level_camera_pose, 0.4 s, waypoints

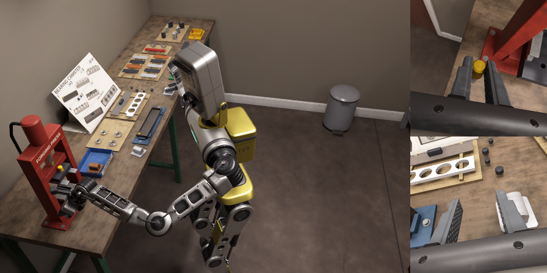R -256 1209 1778, -90 40 19, 21 0 98, 46. L -583 1107 809, -66 75 8, 13 0 99, 17. Base. Camera 1288, -2 67 74, 100 3 0
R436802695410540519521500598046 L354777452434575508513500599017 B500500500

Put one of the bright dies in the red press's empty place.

R443803707411542520522500598046 L354777452434575508513500599000
